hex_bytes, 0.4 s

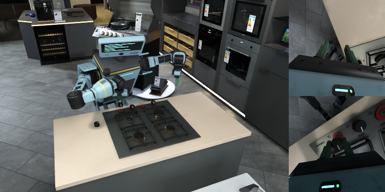R -180 864 1421, -2 98 20, 100 0 6, 35. L 270 815 1670, 0 100 -1, -24 -1 -97, 51. Base. Camera 1812, 0 49 87, 100 0 0

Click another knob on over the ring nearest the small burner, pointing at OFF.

81481B8958148037AEC5A800800800800800800886800800800
